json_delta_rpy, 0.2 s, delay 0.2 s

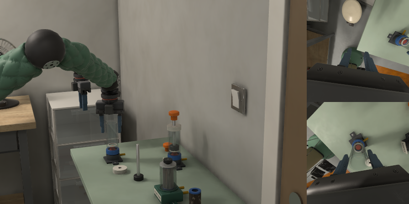R 729 -204 133, 0 0 -100, 90 -43 0, 57. L 679 20 184, 0 0 -100, 0 -100 0, 38. Camera 155 -1963 724, 39 89 -25, 91 -40 -2

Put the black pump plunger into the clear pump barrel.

{"right": {"position": {"x": 0.2, "y": 0.2, "z": -0.8}, "rotation": {"roll": 0.0, "pitch": 0.0, "yaw": 20.6}}, "left": {"position": {"x": 0.0, "y": -0.1, "z": 0.0}}}
